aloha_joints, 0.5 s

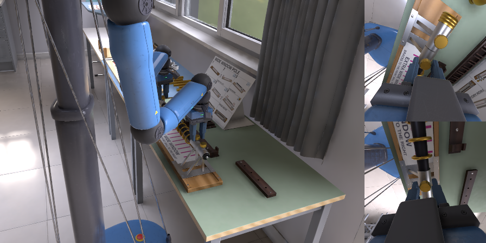R joints -50 4 101 0 -105 -59, 323 78 153, 0 0 -100, 94 34 0, 32. L joints 64 -9 116 0 -106 60, 208 480 154, 0 0 -100, 83 56 0, 32. Torso joints 763. Base. Camera 112 -982 781, 12 88 -46, 99 -12 4
[1.122, -0.160, 2.016, 0.004, -1.858, 1.040, 0.34, -0.878, 0.078, 1.759, 0.004, -1.837, -1.038, 0.34, 0.763, 0.000, 0.000, 0.000]

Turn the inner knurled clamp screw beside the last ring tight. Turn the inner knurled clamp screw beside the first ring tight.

[1.122, -0.162, 2.020, 0.004, -1.856, 2.142, 0.00, -0.877, 0.076, 1.760, 0.006, -1.832, -2.135, 0.00, 0.763, 0.000, 0.000, 0.000]
